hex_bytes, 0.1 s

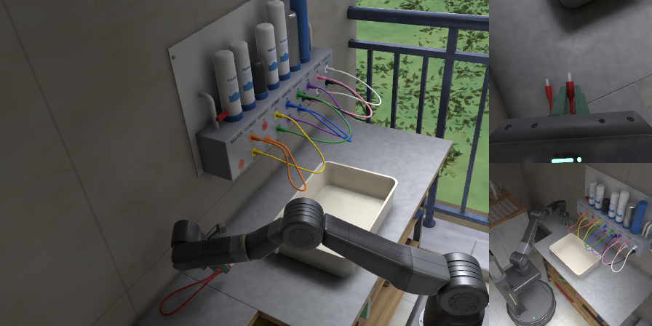R -214 1125 1020, 34 91 23, 58 -2 -81, 12. Base. Camera 1992, -8 58 81, 99 13 0

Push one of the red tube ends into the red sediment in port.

8E281F6F87E3796725FFF800800800
